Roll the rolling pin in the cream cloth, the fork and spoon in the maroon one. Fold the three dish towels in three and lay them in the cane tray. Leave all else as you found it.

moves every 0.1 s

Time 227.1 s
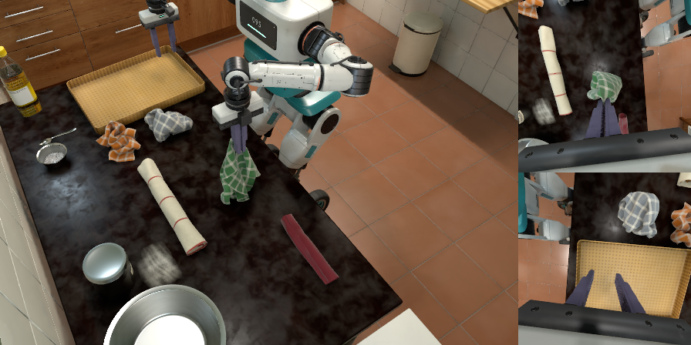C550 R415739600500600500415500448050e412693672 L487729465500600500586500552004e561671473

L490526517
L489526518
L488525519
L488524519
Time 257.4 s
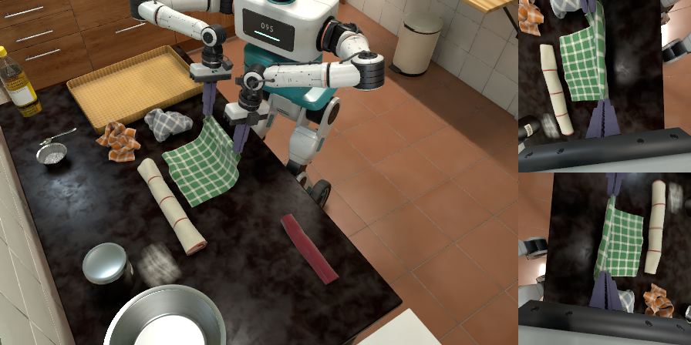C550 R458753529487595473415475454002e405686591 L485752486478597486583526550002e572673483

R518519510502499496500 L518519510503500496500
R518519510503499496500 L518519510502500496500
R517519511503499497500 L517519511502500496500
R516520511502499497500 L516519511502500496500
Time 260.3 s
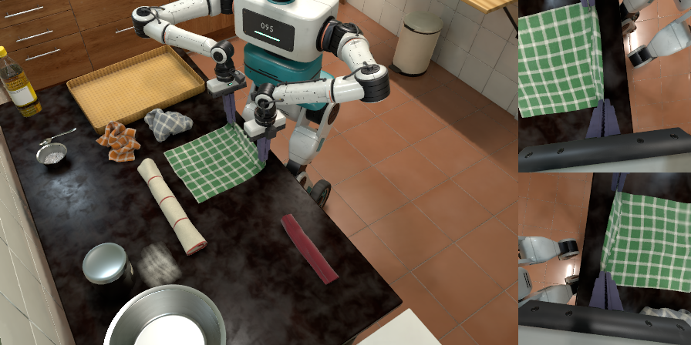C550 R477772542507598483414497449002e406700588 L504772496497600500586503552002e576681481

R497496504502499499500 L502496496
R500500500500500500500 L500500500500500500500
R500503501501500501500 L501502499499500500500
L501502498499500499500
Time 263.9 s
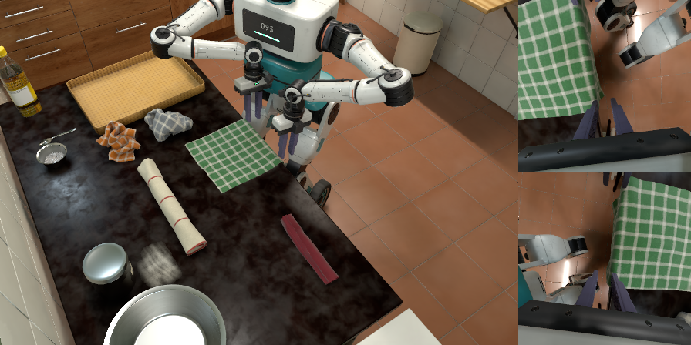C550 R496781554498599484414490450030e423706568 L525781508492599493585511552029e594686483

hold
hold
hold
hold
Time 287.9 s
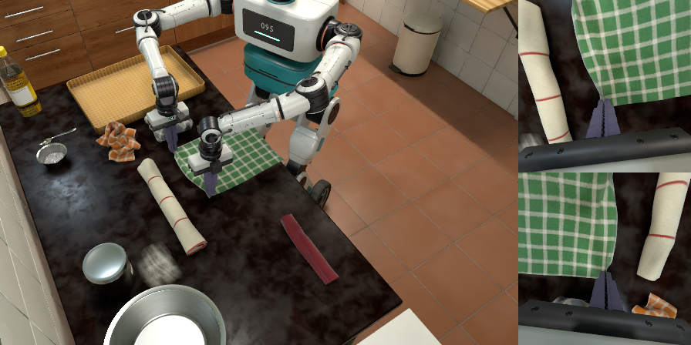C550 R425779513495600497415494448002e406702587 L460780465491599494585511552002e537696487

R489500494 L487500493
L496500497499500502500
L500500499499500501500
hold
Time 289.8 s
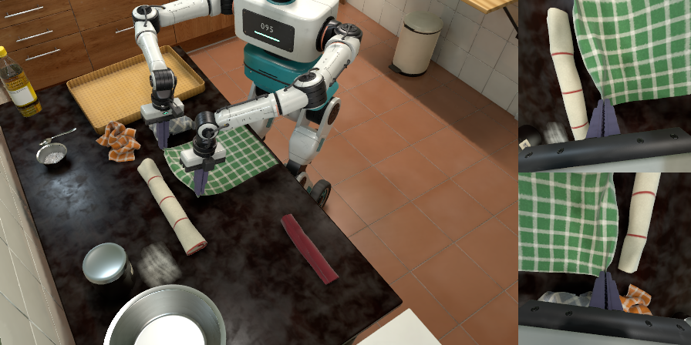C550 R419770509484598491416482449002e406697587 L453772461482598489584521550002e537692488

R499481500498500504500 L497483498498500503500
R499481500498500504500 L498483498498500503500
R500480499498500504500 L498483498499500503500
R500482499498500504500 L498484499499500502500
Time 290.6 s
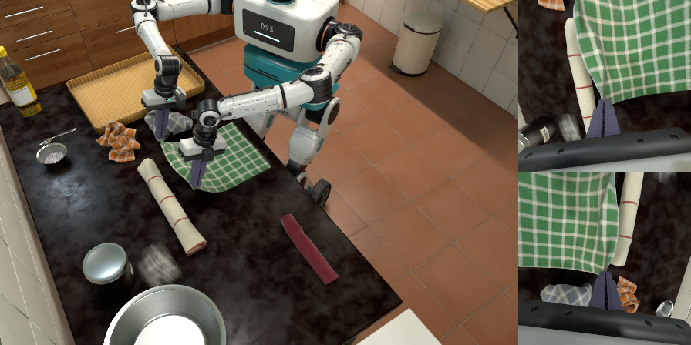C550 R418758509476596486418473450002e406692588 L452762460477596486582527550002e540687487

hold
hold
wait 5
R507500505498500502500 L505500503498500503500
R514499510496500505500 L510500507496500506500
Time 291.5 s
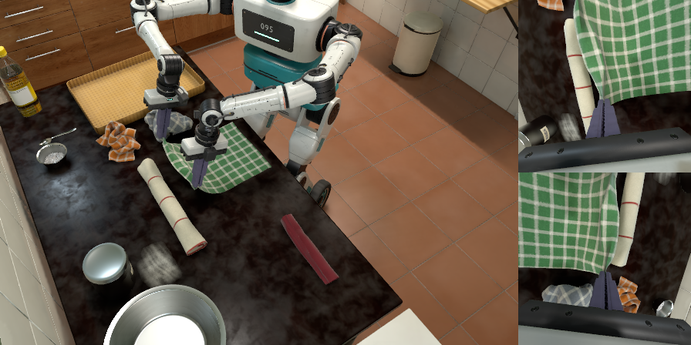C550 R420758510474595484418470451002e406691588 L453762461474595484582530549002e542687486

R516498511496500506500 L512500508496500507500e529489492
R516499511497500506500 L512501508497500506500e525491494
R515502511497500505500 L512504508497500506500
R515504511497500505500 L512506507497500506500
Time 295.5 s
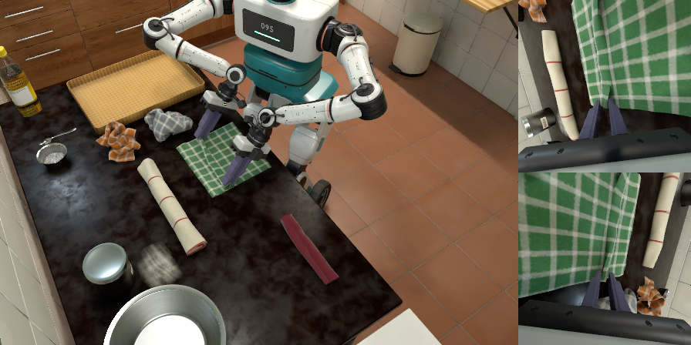C550 R448779528450581469431441458018e415702575 L475779475450581469569559542018e576694479

R510502508507500489500 L513501509507500489500
R511502507506500490500 L513502509507500489500
R511502507506500491500 L513502509506501490500
R510501507506500492500 L513501508505500491500
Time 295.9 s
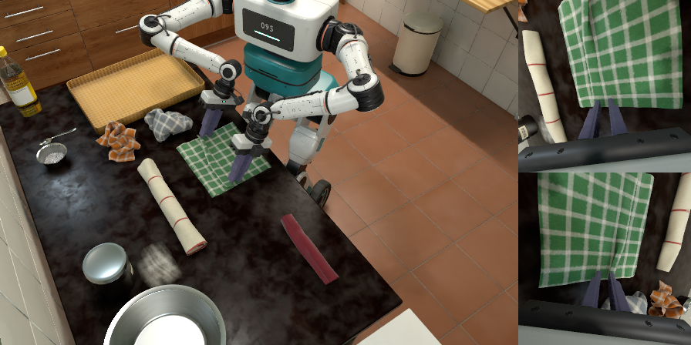C550 R453780531463590478423457453018e412702578 L481779479463590478578543547018e573687480

R509501507505500492500 L513501508504500492500
R509501507504500493500 L512501509504500493500
R510501507504500494500 L512501508504500494500
R509500506503500494500 L511500507504500495500
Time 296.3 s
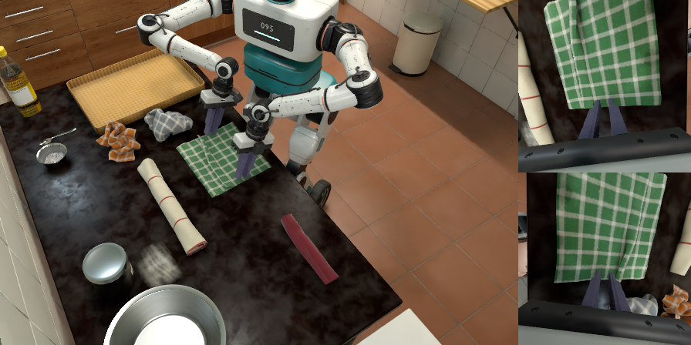C550 R457780534472595483419467451018e410703581 L486780482472595483581532549018e572685480

R505500503502500496500 L507500505503500497500
R502500502
hold
hold
hold
L500500500
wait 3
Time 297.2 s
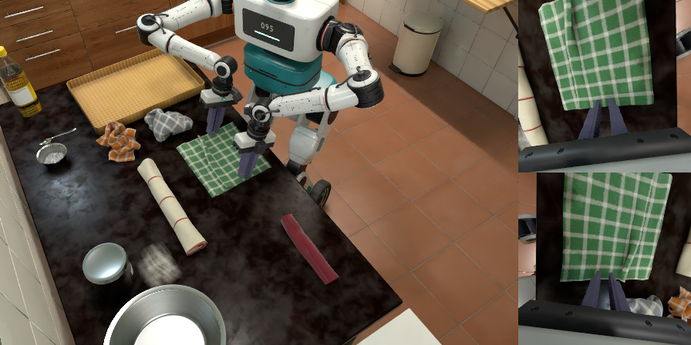C550 R459780535477596486418472450018e410703581 L489780484476596486582528550018e572685480

R495489492502501497482 L492491497502500496482
R490479485504501494500 L484483495504500492500
R485483481505500492500 L478485494504500492500
R483492480505500493500 L476494492504499493500
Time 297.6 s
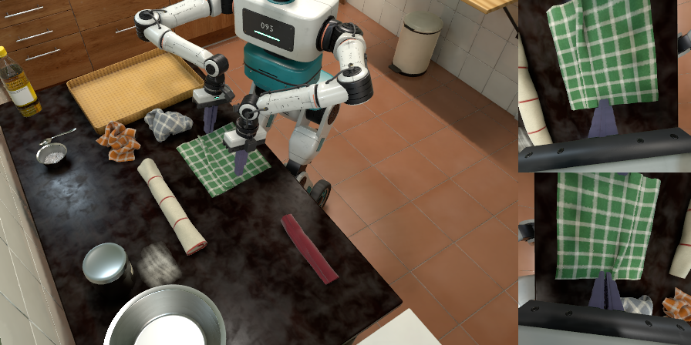C550 R455774530484598491416481449000e408700584 L483775482484598490584518551000e563683481

R481497477504500494500 L473499490504500493500
R480500476503500494500 L471500489504500494500
R479505477503500493500 L472503489503500494500e460509510
R482510479504500494500 L476508489503500494500e461511512
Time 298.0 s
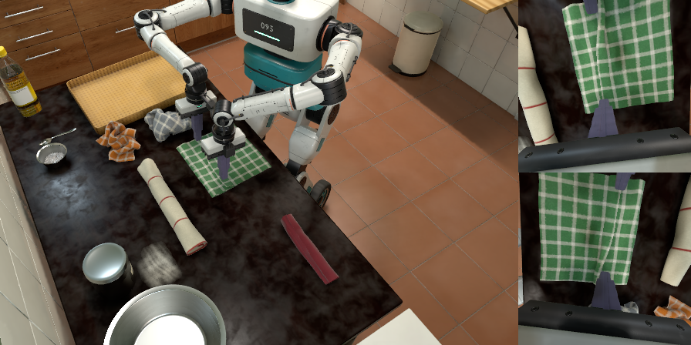C550 R446774520494600497414493449000e408701584 L470775478495600497585506552000e546687484

R488518485503500495500 L484516493503500496500
R495523492502500497500 L493520496502500497500
R499517497 L498514498
R500506499499500500500
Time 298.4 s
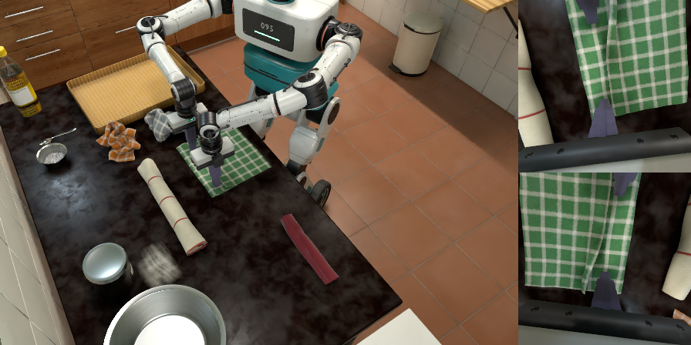C550 R443781516500600501414500449000e410706582 L466781476501600501586499551000e537693487

L500500499
hold
L500500500
R504499503 L504500503
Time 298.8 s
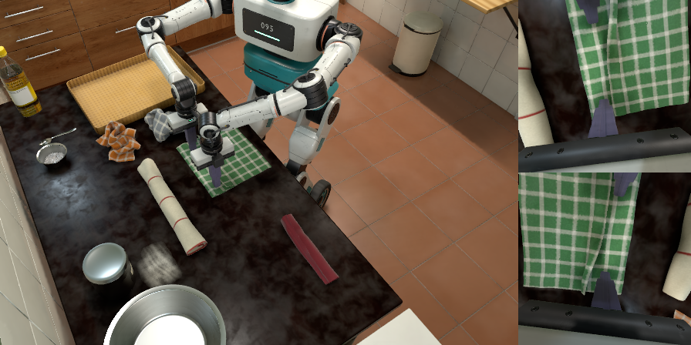C550 R443782516500600500414500449000e409706582 L466782476500600500586500551000e537693487

R508499506 L509500506
R510500507 L511500507500499500500
R510500507 L510500507
R510500507 L510500506
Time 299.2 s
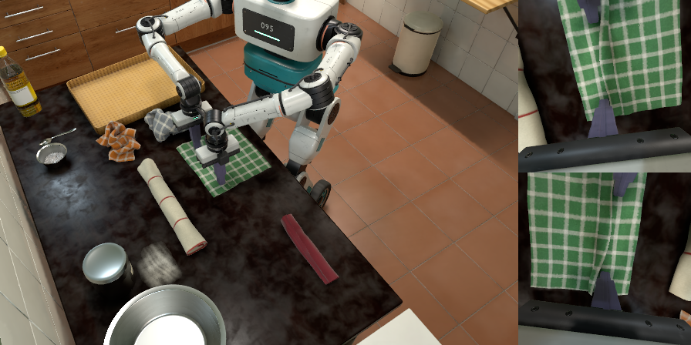C550 R447782519499600500414499449000e409706583 L470782479500600500585500552000e541691485

R510500507 L511499507
R510500507 L511499507
R510500507 L510500507e508494498
R509500506 L510501507
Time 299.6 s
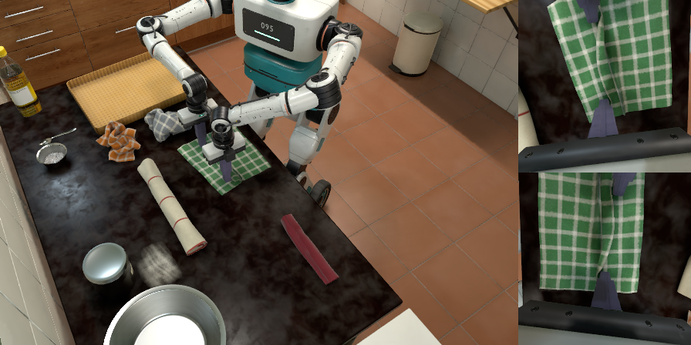C550 R451782521499600500414499449000e409706583 L474782481500600500585500552000e546689484

R510500506500499499500 L510500507
R510500507 L511500506
R510500507 L510500507
R510500507 L510500507
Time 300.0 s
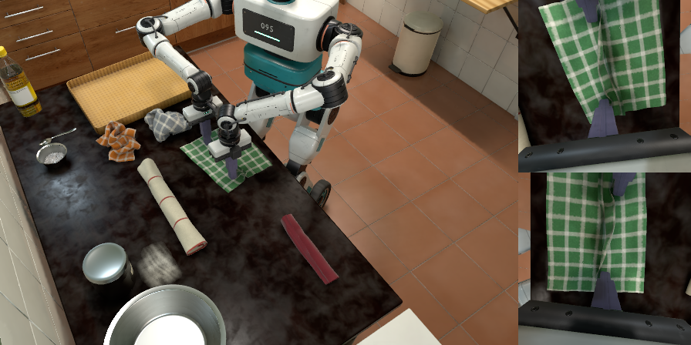C550 R456782524500600500415500448000e409707583 L479782485500600500585500552000e550688483

R510500507 L510500507
R510500507 L510500507
R510500507e501497498 L510500507
R510500507 L510500507
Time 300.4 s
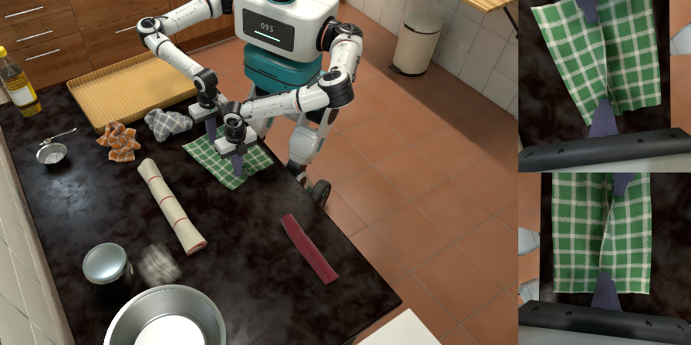C550 R460782527500600500415500448000e409706583 L483782487500600500585500552000e553687482

R509499506 L510500506
R506500504 L507500504
R502500501 L502500501500500500500
L500500500
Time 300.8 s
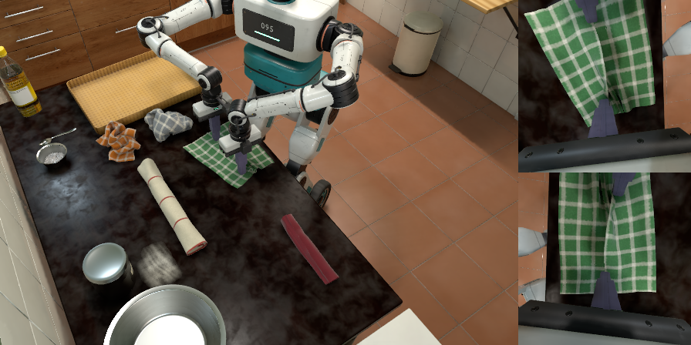C550 R463782529500600500415500448000e410706582 L487782489500600500585500552000e556686482

hold
hold
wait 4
L495500497e496499501
R500499500 L491500494e491499502
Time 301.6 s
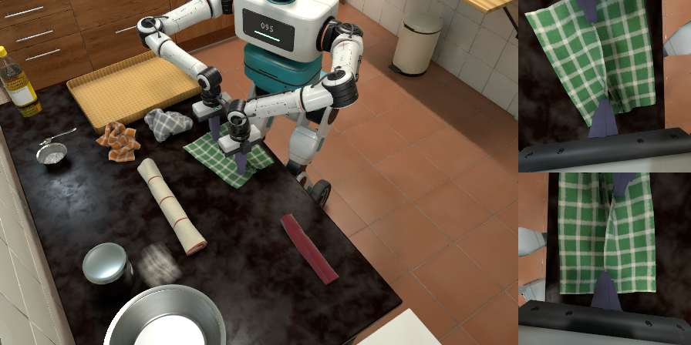C550 R463781529500600500415500448000e410706582 L486782489500600500585500552000e555686482

R500499500 L489500492
R500499500 L489501492
R500499500 L489501493
R500498500 L488500493
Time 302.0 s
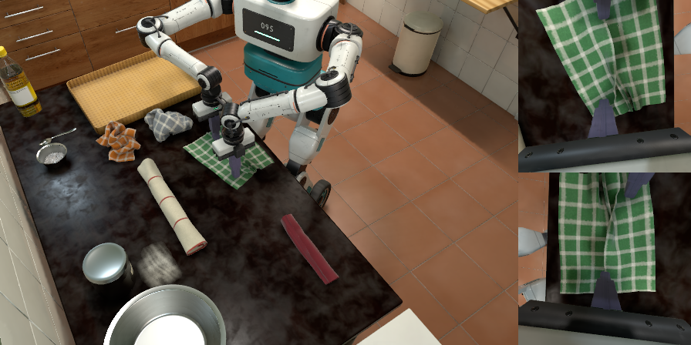C550 R463781529500600500415500448000e410706582 L481782486500600500585500552000e551687483

L488499492
R500499500 L488500493
R500499500 L489501493
R500498500 L489500492
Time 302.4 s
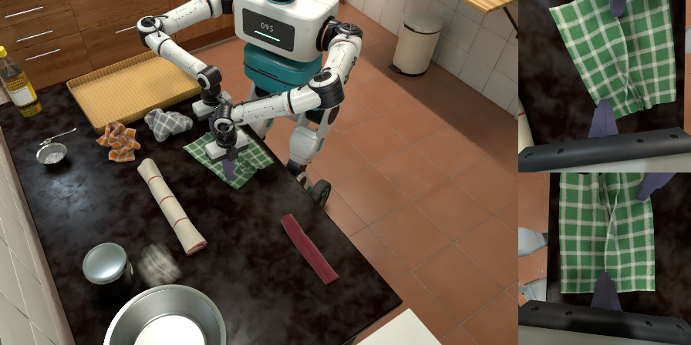C550 R463781529500600500415500448000e410706582 L476782483500600500585500552000e546689484

L489500492
R500499500 L489500493
R500499500 L489500493
L489500492
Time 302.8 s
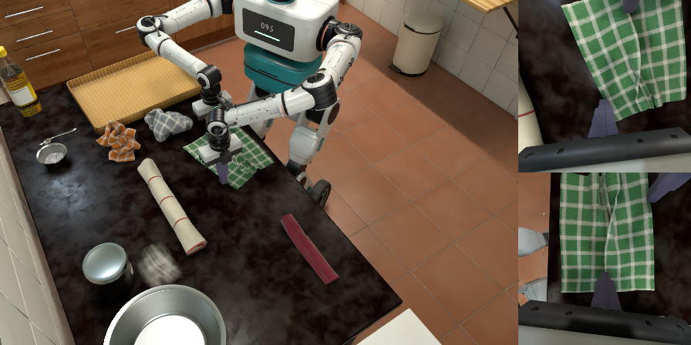C550 R463780529500600500415500448000e410705582 L471782479500600500585500552000e542691485

R500499500 L489500492e488501505
R500499500 L489500493
R500499500 L493500496
hold
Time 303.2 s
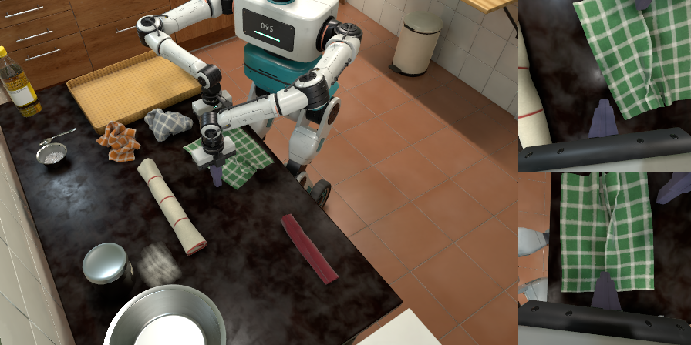C550 R463779529500600500415500448000e410705582 L467782477500600500585500552000e538692487

L500500499
hold
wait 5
R500497500500500500534 L508487505501500500540
R499494501 L516476510501500500540
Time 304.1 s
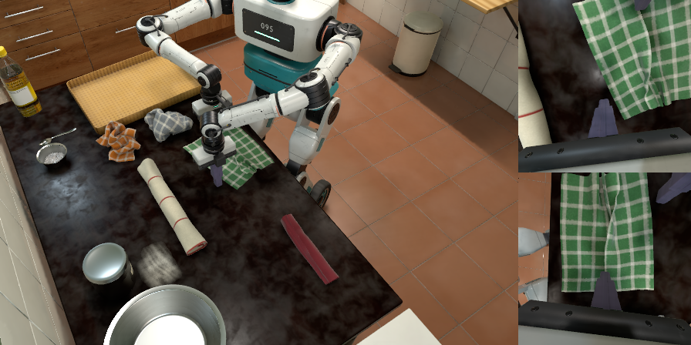C550 R463779529500600500415500448000e410705582 L467781477500600500585500552000e539691486

R499492502 L521477512500501500540
R499494504501500500500 L523486514500501500540
R500495506 L526492515501500500538e524485495
R503495508 L528495517e524487496
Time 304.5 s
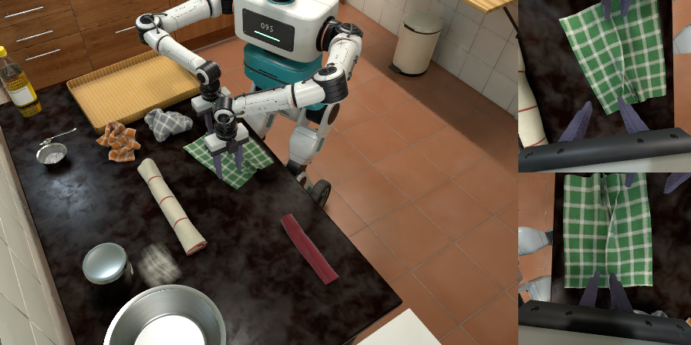C550 R462776531500600501415501448033e409704583 L478773483499600500586501552069e551684483

R505495511 L529497518
R506495514 L529500517
R508495520 L526507515
R509495524 L522513514
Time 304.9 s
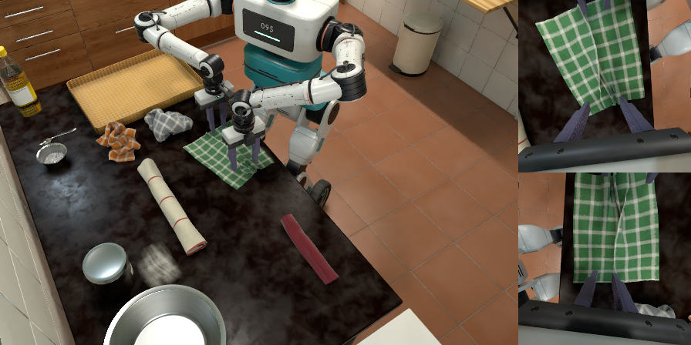C550 R465774537500600500415500448034e407703585 L490773490499600500586501552070e562681482

R506497516 L513510509
hold
R500500501
hold
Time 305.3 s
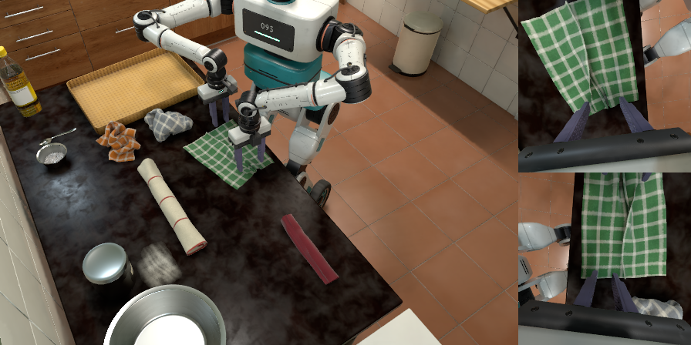C550 R467773541500600500415500448034e407702586 L494776492500600501586500552070e564682481

L500501500
L500507500
L500513499
L500516499499500499500
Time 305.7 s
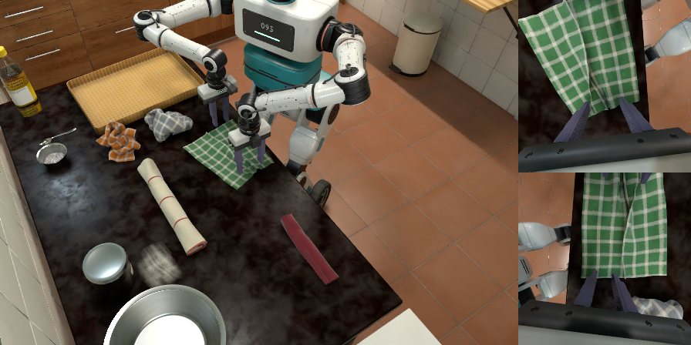C550 R467773541500600501415500448034e407702586 L494778492500600501586500552070e563684481

L500515500e493504500
L499508500e496501500
L499502500e499500500
L500501500e501500500
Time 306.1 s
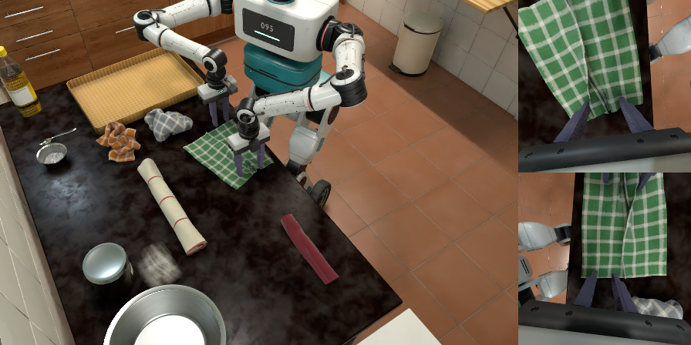C550 R467773541500600501415500448034e407702586 L494782492501600500586500552070e561685481

hold
hold
hold
L500501500
L500502500
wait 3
L501502500
hold
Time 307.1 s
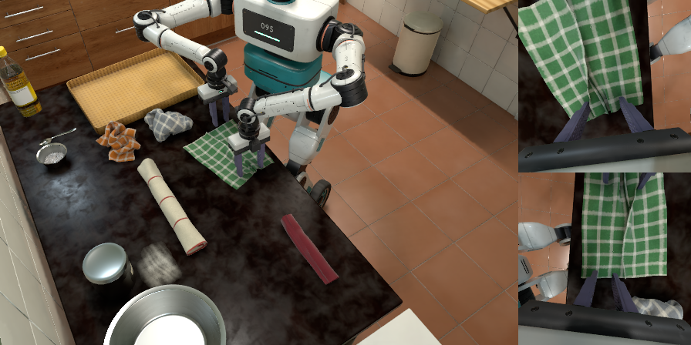C550 R467773541500600501415500448034e407702586 L494782492500600499586500552070e561685481

hold
L498502499501500500540
L493502495501500500540
L488502493500500499540
L487502492500500499540
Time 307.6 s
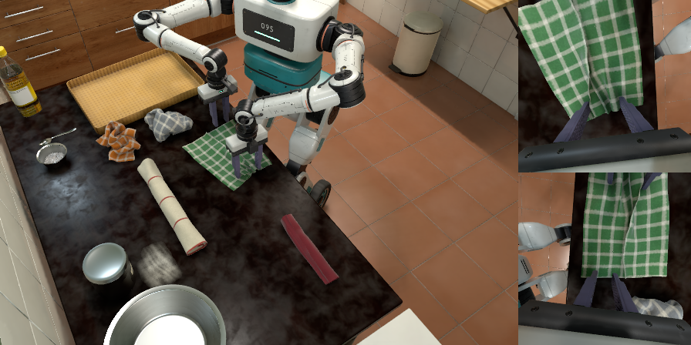C550 R467773541500600501415500448034e407702586 L491782490500600500586500552076e559686481

L487502493500500500540
L488502492500500500531
L490501494
L495501497
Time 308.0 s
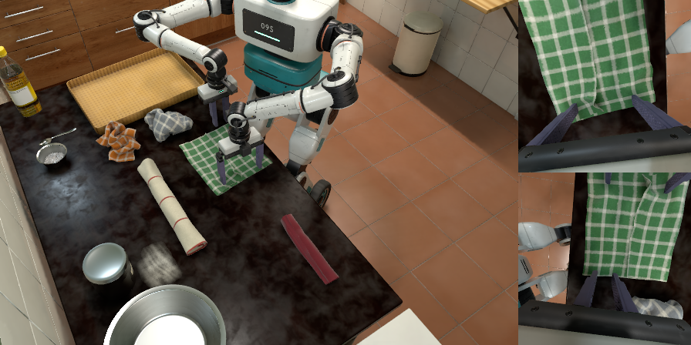C550 R467773541500600501415500448034e407702586 L486782487500600499586500552128e555687482

hold
hold
hold
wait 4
R488500491 L500488500501500500500
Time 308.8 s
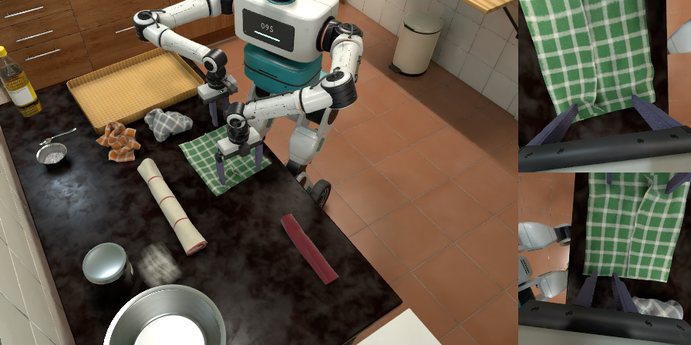C550 R466773541500600501415501448034e407702586 L486782487500600500586500552128e555687482

R478500484499501501500 L500477500
R484500488 L500482500
R495500496
hold
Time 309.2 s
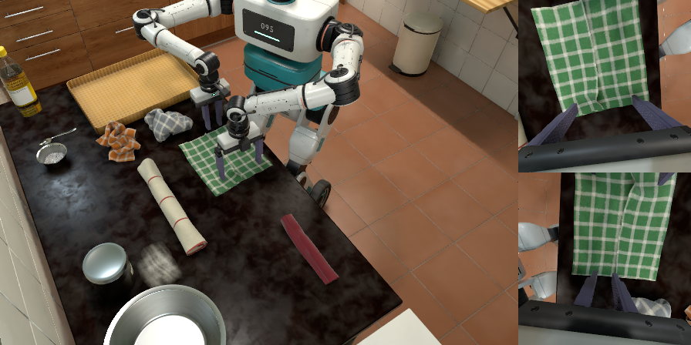C550 R461773537500600500414500449034e406702588 L486776487500600500586500552128e557685482

L500500500
R498500499500499500503 L499499499501500500460
R489500492 L493496494500499500460
R479500485500498500500 L487494488500498500460
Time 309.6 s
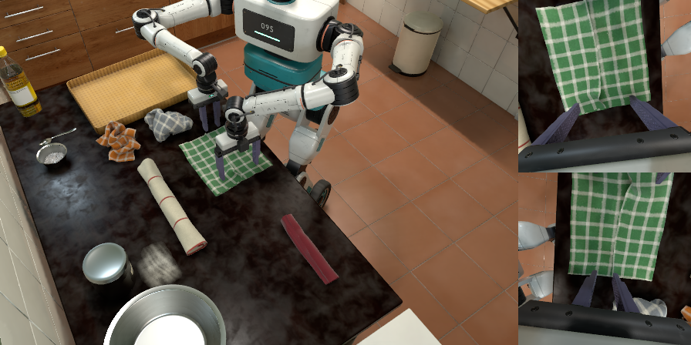C550 R457773535499600500415499448037e405702588 L484775485500600501585500553107e556685482

R474500482 L484494485500498499460e485498504
R474500482500498500500 L484496484500498500460
R475500483500498500500 L484497484499498500460
R475500483500498500500 L483498484500498500480
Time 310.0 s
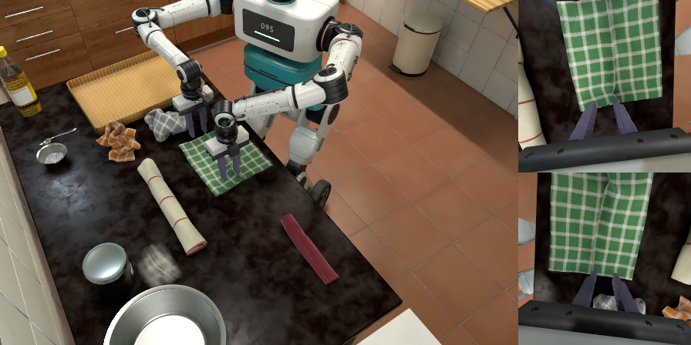C550 R446773527500600500416500445037e405702590 L477773479501600501583499555037e549685483

R475501483500498500500 L482500484
R476502484 L482503483499499500500
R477507484499499500500 L481507483
R478512486 L482511484
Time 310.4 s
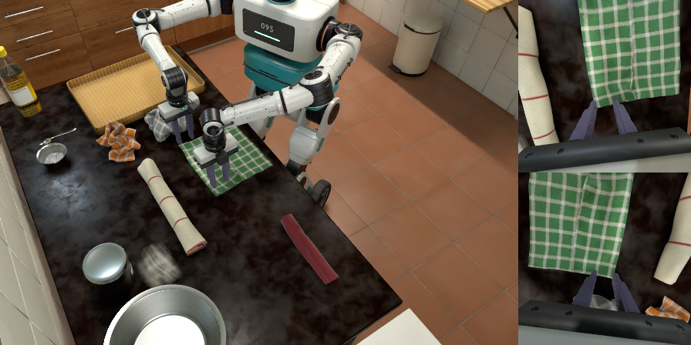C550 R435775520501600500418501443037e405703589 L468775471501600501583499556037e540690486

R486510492 L489509490
R495503497
hold
hold
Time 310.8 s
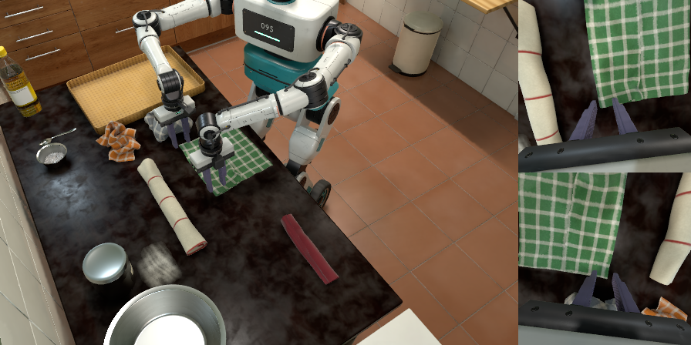C550 R433777519500600500418500443037e405704589 L466777470501600500583499556037e537692487

hold
hold
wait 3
R502506501 L500506499
R503511502 L500511499e498503501
